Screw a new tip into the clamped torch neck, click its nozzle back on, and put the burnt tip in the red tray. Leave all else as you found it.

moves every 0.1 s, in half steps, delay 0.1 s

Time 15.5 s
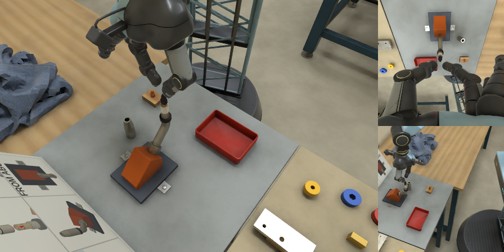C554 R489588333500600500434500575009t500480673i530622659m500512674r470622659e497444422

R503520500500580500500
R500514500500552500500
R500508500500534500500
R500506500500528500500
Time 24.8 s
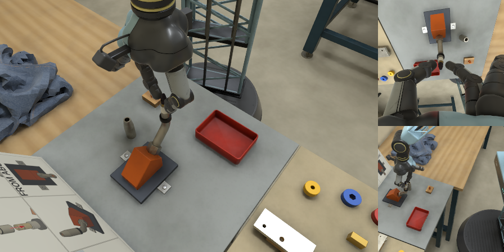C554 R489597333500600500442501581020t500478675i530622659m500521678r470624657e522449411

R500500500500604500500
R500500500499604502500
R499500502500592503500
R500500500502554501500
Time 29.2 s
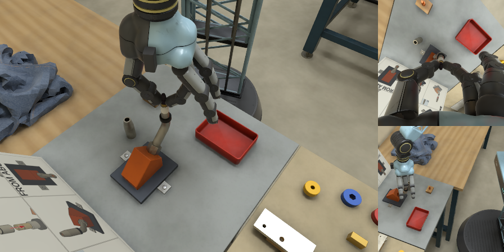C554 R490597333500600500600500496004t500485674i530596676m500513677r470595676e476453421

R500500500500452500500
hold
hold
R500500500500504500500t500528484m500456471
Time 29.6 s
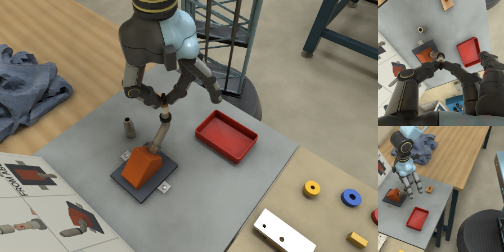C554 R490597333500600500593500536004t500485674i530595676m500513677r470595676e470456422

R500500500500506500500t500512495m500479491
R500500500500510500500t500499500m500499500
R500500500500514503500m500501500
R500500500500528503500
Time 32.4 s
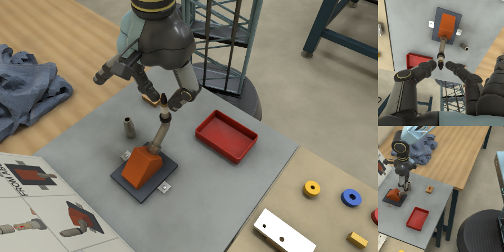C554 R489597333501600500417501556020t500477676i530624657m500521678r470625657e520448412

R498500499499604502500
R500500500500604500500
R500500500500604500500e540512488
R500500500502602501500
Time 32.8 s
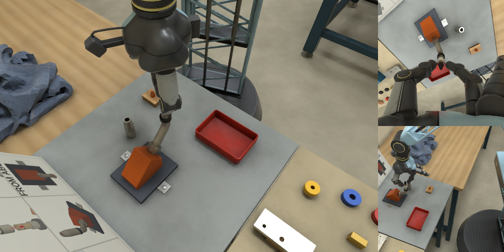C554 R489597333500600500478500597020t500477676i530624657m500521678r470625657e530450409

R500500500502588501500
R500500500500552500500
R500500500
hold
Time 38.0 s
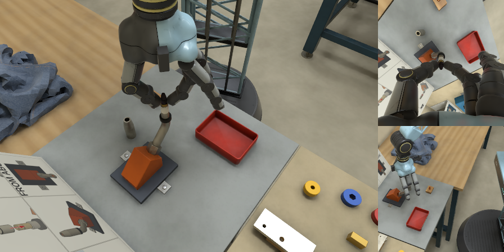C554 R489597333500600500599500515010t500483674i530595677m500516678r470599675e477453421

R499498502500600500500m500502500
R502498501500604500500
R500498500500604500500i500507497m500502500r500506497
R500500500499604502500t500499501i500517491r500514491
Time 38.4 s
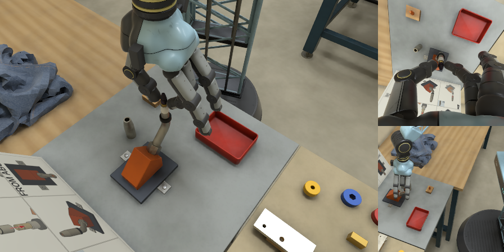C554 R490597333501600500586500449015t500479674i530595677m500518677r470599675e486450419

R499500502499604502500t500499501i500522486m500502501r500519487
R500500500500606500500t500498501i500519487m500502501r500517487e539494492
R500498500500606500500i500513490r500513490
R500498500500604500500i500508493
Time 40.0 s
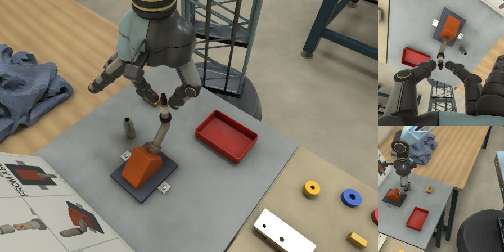C554 R490597333500600500408500539020t500477675i530625657m500520678r470625657e521448412

R500500500502604501500
R502500501502604501500e541510489
R500500500499604502500
R497500500499604502500
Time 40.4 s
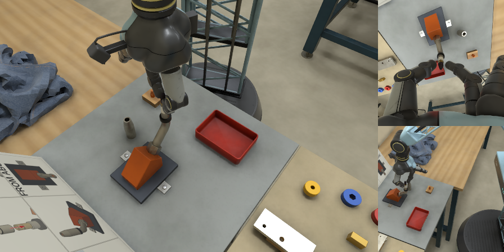C554 R490597333501600500460500592020t500477675i530625657m500520678r470625657e530451409

R500500500500602500500
R500500500502588501500
R498500499502552501500
hold
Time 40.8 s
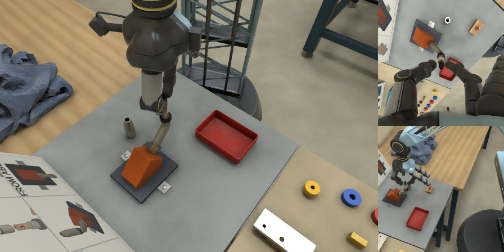C554 R490597333500600500530500596020t500477675i530625657m500520678r470625657e539453407

hold
hold
Rt500502501m500497500
R500500500500496500500t500504501m500495500
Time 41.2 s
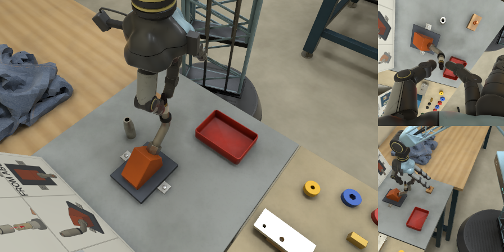C554 R489597333500600500537500593020t500477675i530625657m500520678r470625657e541454406

R499500502500494500500t500505500m500495500
R499498502500494500500t500506500m500494500
R500498500500490500500t500506500m500494500
R500500500500486500500t500505500m500499500
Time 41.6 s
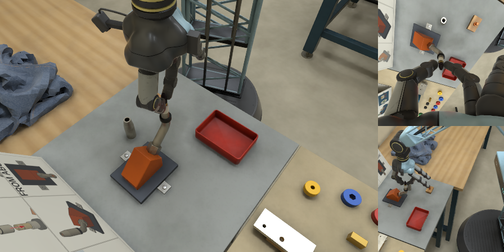C554 R489597333500600500534500594011t500482676i530625657m500516679r470625657e540454406

R500500500500472500500t500513494i500498501m500479490r500497503
R500500500500456500500t500525486i500495504m500460475r500493506
R500500500500430500500t500535478i500493506m500448461r500493506
R500498500498408499500t500534479i500492506m500449463r500492506
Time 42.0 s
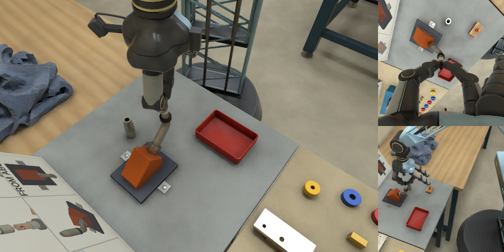C554 R489597333500600500520500598006t500484676i530623659m500514678r470624658e538453407

R499498502500398497500i500492506m500448463r500492506
R499498502501396498500i500492506r500492506
R499498502500396500500i500492505r500492505
R500498503498396499500i500492505r500492505
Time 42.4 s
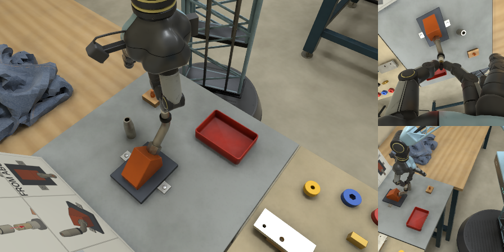C554 R489597333500600501448499586004t500486675i530613666m500513677r470612667e529450409

R499498502498396499500i500492505r500492505
R499498502500396500500i500492505r500492505
R499498502501396498500i500492504r500493504
R499498502501396498500
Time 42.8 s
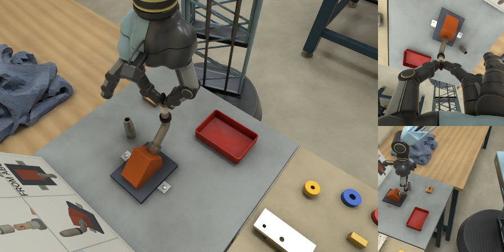C554 R490597333499600500404499527004t500486675i530603673m500513677r470603673e520448412

R499498502501396498500
R499498502500396497500i500497501
R499498502501396498500
R497498500501396498500
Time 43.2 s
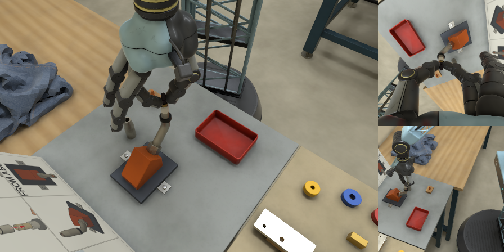C554 R490597333499600500407499463004t500486675i530597675m500513677r470599675e512447414

R498498499501396498500
R497498500501396498500
R497498500501396498500
R500498500501396498500e449504511
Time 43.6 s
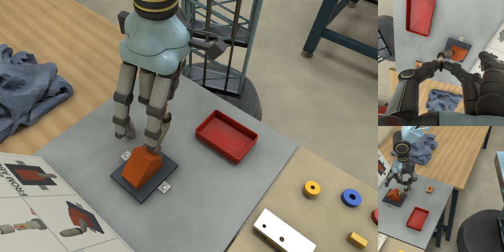C554 R490597333500600500466500406004t500485675i530595676m500513677r470599675e503447416

R498498499501396498500
R498498499501396498500
R498496499501394498500
R498496499501394498500
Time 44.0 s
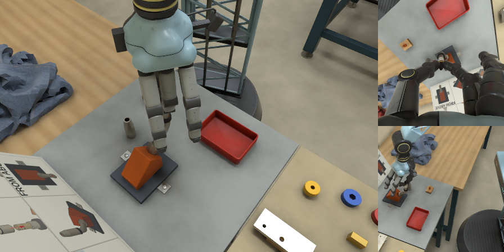C554 R490597333500600500539500408004t500485675i530595676m500513677r470599675e493448418

R498496499500396500500
R500496500500396500500
R501494498502396501500
R500494497503398500500
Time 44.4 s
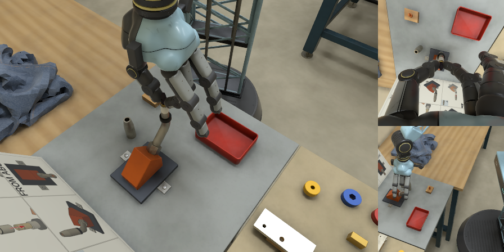C554 R490597333500600499592500460004t500485675i530595676m500513677r470599675e484450420

R501496498501400498500
R501496498500414500500
R501496498500450500500
hold
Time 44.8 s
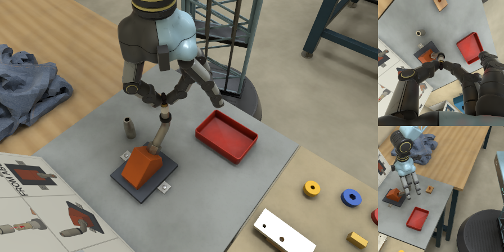C554 R489597333500600500596500528004t500485675i530595676m500513678r470599675e475453421

hold
R500500500500500500500
hold
hold
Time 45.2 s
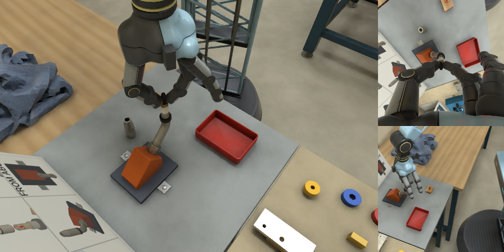C554 R489597333500600500593499536004t500485675i530595676m500513677r470599675e474454421

hold
Rt500532481m500451466r500499500
R500496500499504502500t500516492m500473487
R501494498499508502500t500499500m500499500r500501500
R501496498499510502500m500499500r500501500
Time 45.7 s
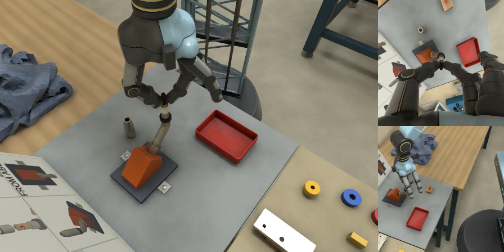C554 R489597333500600500594500535005t500485675i530595676m500514678r470597675e474454421

R501496498500516500500m500500499
R500498500500528500500t500500499m500500499
R500498500500544500500t500499499m500500499
R502500501499568502500t500496499i500504498m500505499r500503498
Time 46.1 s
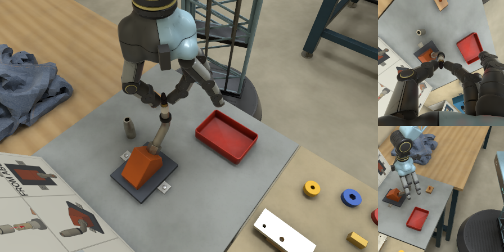C554 R489596333500600500598500520010t500482675i530595676m500516678r470599675e476453421

R502500501499588502500t500494500i500515492m500506499r500514492
R502500501500598500500t500493500i500520488m500505500r500519487
R499498502500600500500t500497501i500519488m500502501r500518487
R497498500500602500500i500515489
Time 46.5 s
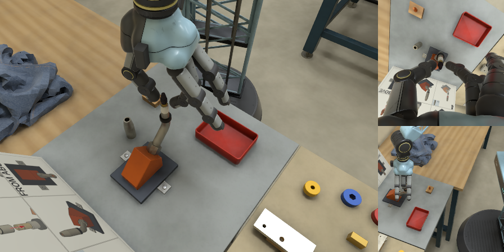C554 R490596333500600500591500459021t500476675i530611667m500521677r470614666e484450420

R500500500499602502500r500508493
R500500500499600502500i500506495r500508493
R500500500500600500500
R499498502500600500500r500507494
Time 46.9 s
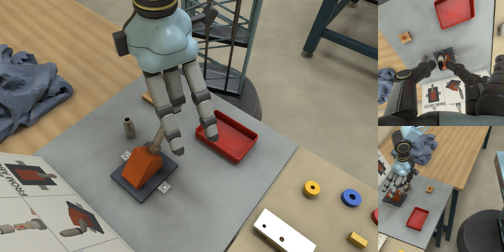C554 R490596333500600500540500408022t500476676i530623658m500521678r470618663e493448418

R500500500500600500500i500501499r500506495
R502500501499600502500
R502500501499600502500r500504496
R500500500500598500500r500502498
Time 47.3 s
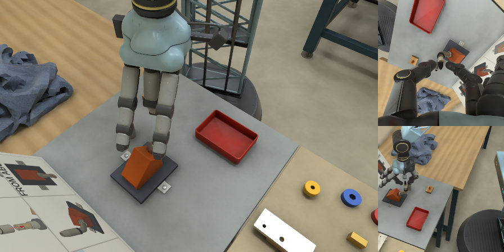C554 R489597333500600500469500405022t500476676i530624657m500521678r470624658e501447416

R500500500500598500500
R500500500500600500500r500503497
R502500501499604502500
R500500500499604502500
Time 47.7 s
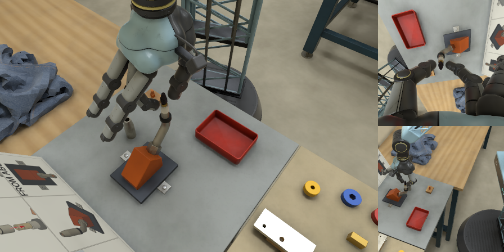C554 R490596333500600500414500449022t500476676i530624657m500521678r470623659e510447414

R500502500500604500500
R500500500500604500500
R499500502500604500500
R500500500502604501500
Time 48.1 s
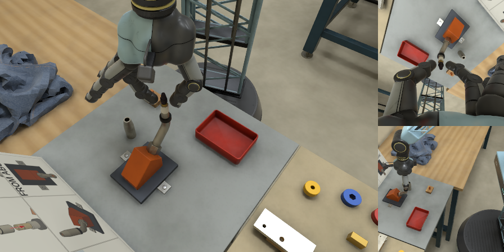C554 R490597333501600500401501512022t500476676i530624657m500521678r470622659e518448412

R500500500502604501500
R501500498500604503500
R500500500499604502500e540508490
R500500500499602502500
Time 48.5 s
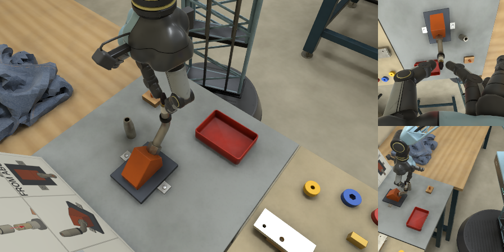C554 R490597333500600500444500583022t500476676i530624657m500521678r470622659e528450410

R497500500500600500500
R502500501500600500500
R500502500500600500500
R500500500502574501500
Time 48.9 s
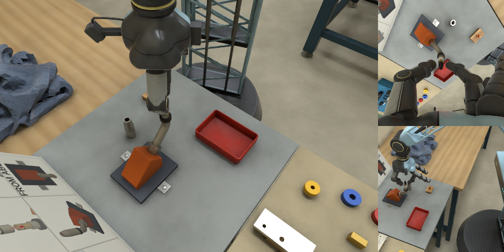C554 R490597333500600500513500599022t500476676i530624657m500521678r470622659e536452408

R500500500502536501500
hold
R499500502
hold
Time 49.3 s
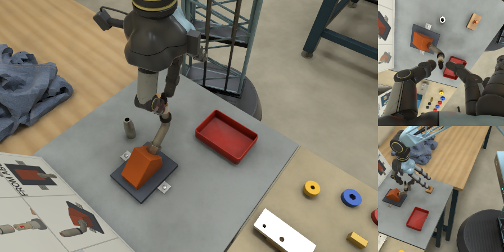C554 R490597333500600500537500593022t500476676i530624657m500521678r470622659e541454406

hold
R500500500500498500500t500502500m500498500r500502498
R500500500500496500500t500505500m500495500
R500500500500494500500m500495500
R500500500500494500500t500505500m500495500
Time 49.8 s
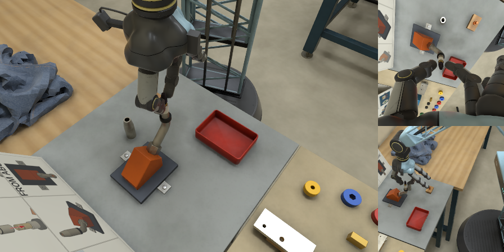C554 R490597333500600500535500594016t500479676i530624657m500519678r470622660e541454406

R500500500500492500500t500505500m500495500
R500500500500486500500t500505500m500495500
R500498500500472500500t500506498i500499501m500490496
R499500502500456500500t500519491i500495504m500470484r500499500
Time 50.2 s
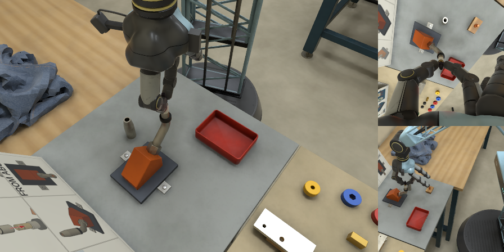C554 R490597333500600500527500596009t500483676i530624657m500515679r470621660e540454406

R500500500500430500500t500531482i500493506m500454468r500496503
R498498499498408499500t500534479i500492506m500450463r500494505
R500498500498396499500t500534480i500492506m500450464r500495504
R499498502500396500500i500492506r500496503
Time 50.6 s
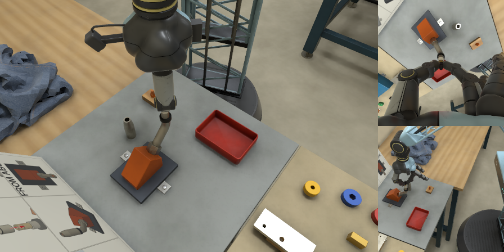C554 R490597333500600500474500597004t500485675i530617663m500513677r470613666e534452408

R500496500500396500500i500492505r500496503
R500498500501396498500i500492505
R500498500500396497500i500492505r500497502
R500498500498396499500i500492505
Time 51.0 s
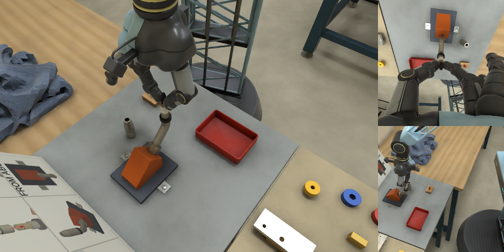C554 R490597333500600500420499560004t500485675i530608669m500513677r470610669e525449410

R500498500498396499500i500492504
R500498500501396498500i500491504
R498498499501396498500
R500498500501396498500
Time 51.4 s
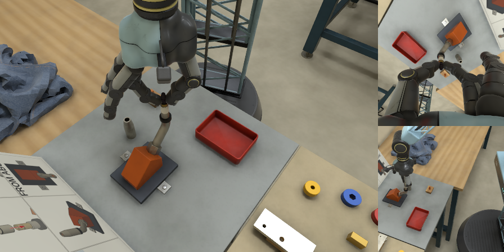C554 R490597333499600500402500481004t500485675i530597675m500513677r470608670e516448413

R500498500500396497500
R500498500501396498500
R500498500501396498500
R500498500501396498500
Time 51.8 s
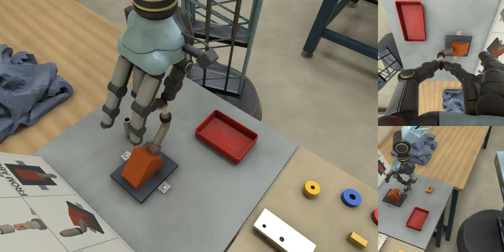C554 R490597333499600500441500419004t500485675i530595676m500513677r470608670e508447415

R500498500501396498500
R500498500501396498500e450504512
R500496500501396498500
R500496500501396498500
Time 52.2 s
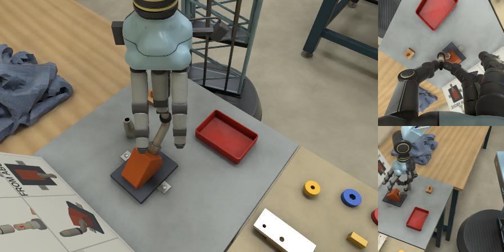C554 R489597333500600500512500401004t500485675i530595676m500513677r470608670e499447417

R500496500501396498500
R500496500501396498500
R500496500501396498500
R500494500500396500500
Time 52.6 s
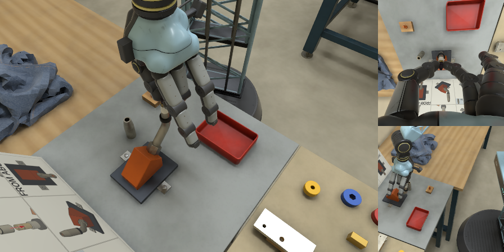C554 R489597333500600500577500436004t500485675i530595676m500513677r470608670e489449419

R500494500500398500500
R500494500502400501500
R500494500502402501500
R500494500500412500500
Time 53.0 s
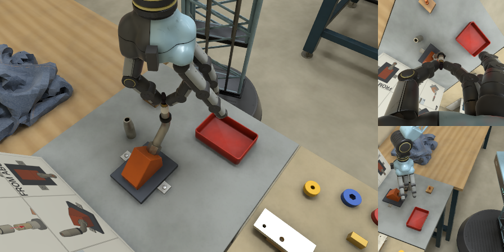C554 R489597333500600500600500504004t500485675i530595676m500513677r470608670e480451420

R500494500500448500500
R500494500500482500500
hold
hold
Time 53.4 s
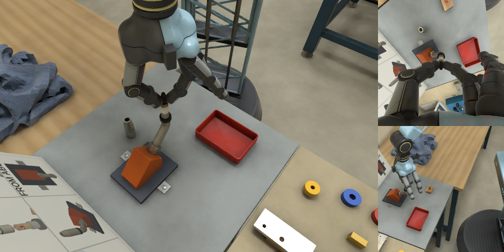C554 R489597333500600500593500536004t500485675i530595676m500513677r470608670e475453421

R499500502500500500500
hold
hold
hold
R500500500
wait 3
R500496500500502500500t500529484m500455471
R500494500499506502500t500513495m500479491
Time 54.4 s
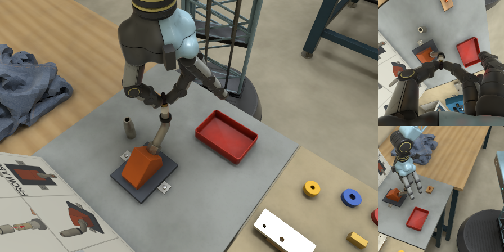C554 R489597333501600500593499535004t500485675i530595676m500513677r470608670e475453421

R500494500499510502500t500499500m500499500
R500494500499516502500m500500499
R500496500500528500500t500500499m500500499
R500498500500544500500t500500499m500500499
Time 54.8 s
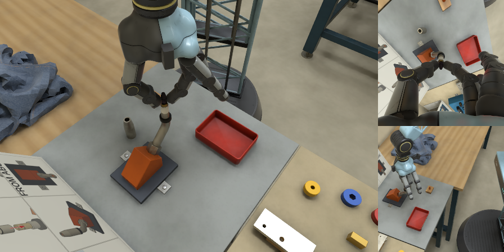C554 R490596333500600500596500529009t500483676i530595676m500515678r470608670e476453421

R500498500500568500500t500499499i500502499m500501499r500501499
R500500500500588500500t500495500i500508496m500504500r500505497
R502500501500598500500t500494500i500515492m500505500r500510493
R500500500499600502500t500493500i500522487r500511492
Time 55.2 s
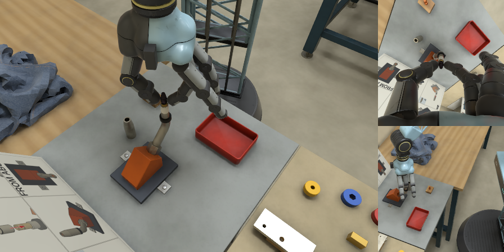C554 R489596333500600500600500493012t500482675i530596675m500517678r470608670e482451420

R500498500500600503500t500497500i500518488m500502500r500509493
R500500503502600501500t500500501i500513490r500507494
R499500502500600500500i500507494r500505495
R500500500499600502500i500505496r500504496
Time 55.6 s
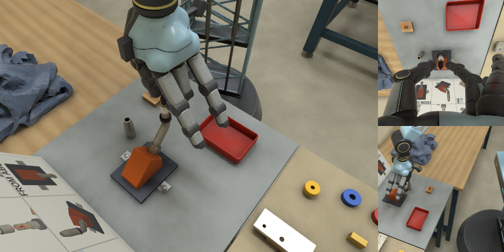C554 R490596333500600500563500423022t500476675i530619661m500521678r470620661e491449418

R500498500499600502500r500505496
R503500500500600500500r500503497
R499500502500600500500r500504496
R499500502499600502500r500502498
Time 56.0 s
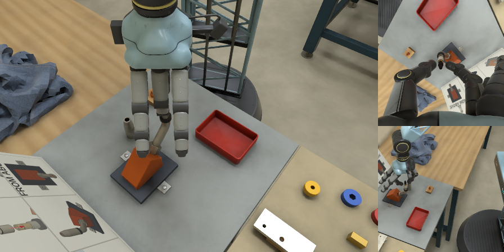C554 R490596333500600500496500400021t500477676i530625657m500521678r470623659e500447417

R500500500499600502500
R502500501500600500500
R500500500500600500500
R500500500499600502500
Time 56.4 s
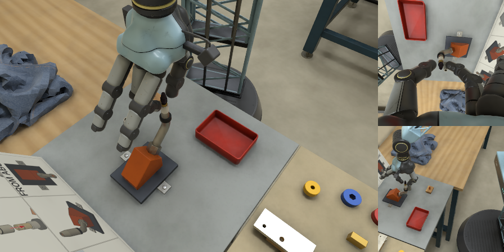C554 R490596333500600500431500428021t500477676i530625657m500521678r470625657e508447415

R500500500499600502500
R500500500500600500500
R500500500500600500500
R500500500500600500500
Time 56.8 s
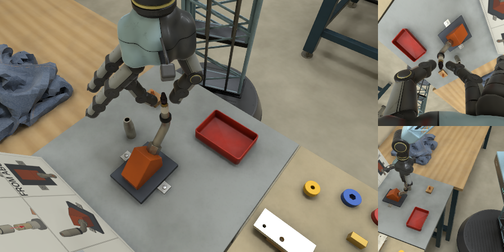C554 R489596333500600500400500492021t500477676i530625657m500521678r470625657e516447413

R502500501499602502500
R500500500500604503500
R500500500502604501500
R500500500500604500500
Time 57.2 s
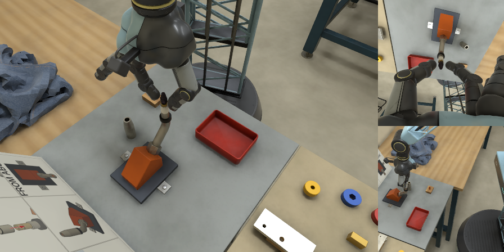C554 R490596333500600500421500561021t500477676i530625657m500521678r470625657e525449411

R499502502500602500500
R500500500499600502500
R501500498500600503500e541514489
R500500500502600501500
